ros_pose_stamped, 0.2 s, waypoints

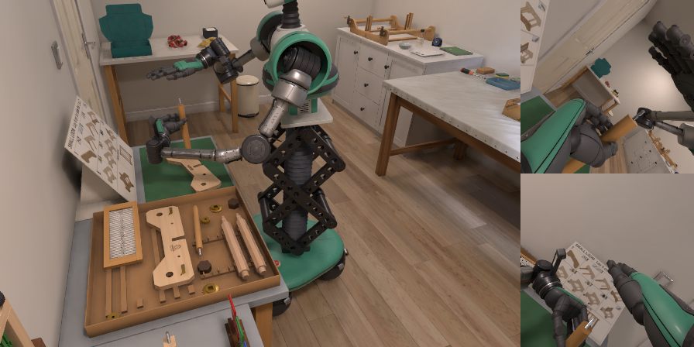R 445 67 295, 43 18 -88, 82 33 47, 30, tips 55 104 74, 27 143 97, 4 154 102, -18 145 98, -40 122 87. L 438 72 193, -74 -67 1, -67 74 -2, 18, tips 15 -30 124, 21 -63 126, 4 -63 125, -13 -62 122, -28 -59 109. Base. Camera 281 1338 750, -9 -84 -54, -99 11 0
right_pose: {position: {x: 0.4448, y: 0.0670, z: 0.2948}, orientation: {x: 0.543, y: 0.804, z: 0.202, w: 0.134}}
right_gripper: {position: 0.0297}
right_thumb: {thumb_x: 0.0554, thumb_y: 0.1037, thumb_z: 0.0742}
right_index: {index_x: 0.0270, index_y: 0.1433, index_z: 0.0973}
right_middle: {middle_x: 0.0044, middle_y: 0.1536, middle_z: 0.1019}
right_ring: {ring_x: -0.0179, ring_y: 0.1446, ring_z: 0.0976}
right_little: {little_x: -0.0397, little_y: 0.1216, little_z: 0.0871}
left_pose: {position: {x: 0.4379, y: 0.0723, z: 0.1932}, orientation: {x: 0.246, y: -0.659, z: 0.265, w: 0.660}}
left_gripper: {position: 0.0180}
left_thumb: {thumb_x: 0.0149, thumb_y: -0.0298, thumb_z: 0.1241}
left_index: {index_x: 0.0208, index_y: -0.0627, index_z: 0.1257}
left_middle: {middle_x: 0.0041, middle_y: -0.0629, middle_z: 0.1252}
left_ring: {ring_x: -0.0129, ring_y: -0.0618, ring_z: 0.1215}
left_little: {little_x: -0.0278, little_y: -0.0590, little_z: 0.1093}
base: {forward: 0.0000, left: 0.0000, turn_left: 0.000}

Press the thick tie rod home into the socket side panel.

right_pose: {position: {x: 0.4447, y: 0.0672, z: 0.2948}, orientation: {x: 0.543, y: 0.804, z: 0.201, w: 0.134}}
right_gripper: {position: 0.0298}
right_thumb: {thumb_x: 0.0557, thumb_y: 0.1039, thumb_z: 0.0746}
right_index: {index_x: 0.0271, index_y: 0.1433, index_z: 0.0972}
right_middle: {middle_x: 0.0042, middle_y: 0.1532, middle_z: 0.1020}
right_ring: {ring_x: -0.0177, ring_y: 0.1444, ring_z: 0.0975}
right_little: {little_x: -0.0399, little_y: 0.1232, little_z: 0.0852}
left_pose: {position: {x: 0.4378, y: 0.0715, z: 0.1926}, orientation: {x: 0.246, y: -0.662, z: 0.265, w: 0.656}}
left_gripper: {position: 0.0033}
left_thumb: {thumb_x: 0.0149, thumb_y: -0.0544, thumb_z: 0.1152}
left_index: {index_x: 0.0202, index_y: -0.0475, index_z: 0.1205}
left_middle: {middle_x: 0.0043, middle_y: -0.0565, middle_z: 0.1225}
left_ring: {ring_x: -0.0124, ring_y: -0.0576, ring_z: 0.1202}
base: {forward: 0.0000, left: 0.0001, turn_left: 0.000}
